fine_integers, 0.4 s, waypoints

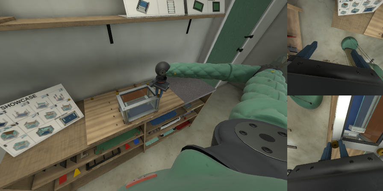R 543 -373 1049, 0 0 -100, 92 40 0, 23. L 496 601 1434, 0 0 -100, 0 -100 0, 110. Base. Head -27 43. Camera 132 -37 1535, 65 -33 -69, -45 -89 0
54322,-37276,104948,17160,26267,-22,2309,49584,60113,143374,31401,-1,-35,11000,0,0,0,-4696,7560

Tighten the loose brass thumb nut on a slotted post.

54363,-37314,104942,26207,17283,30,31,49565,60123,143384,31396,1,-46,11000,-1,-1,-2,-4672,7554
